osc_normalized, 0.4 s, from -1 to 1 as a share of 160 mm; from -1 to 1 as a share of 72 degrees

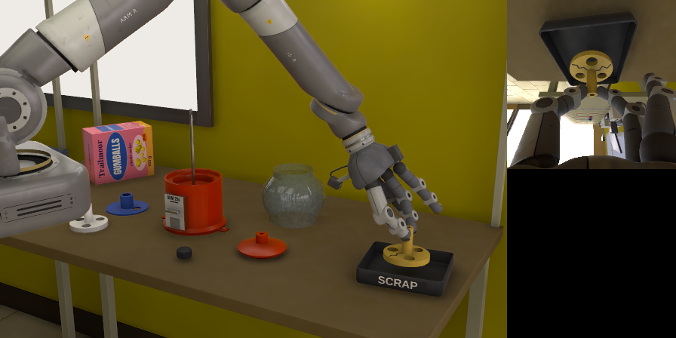R 704 -292 101, 21 -50 -84, 94 35 4, 13, tips 0 -18 175, 30 98 175, 0 18 177, -30 98 176. Camera -275 -1084 591, 58 76 -29, 79 -61 -1

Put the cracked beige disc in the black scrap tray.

[0.000, -0.002, -0.175, -0.001, -0.002, -0.004, 1.00, 0.000, 0.000, 0.000, 0.000, 0.000, 0.000, 0.000, 0.000, 0.000, 0.000, 0.000, 0.000]
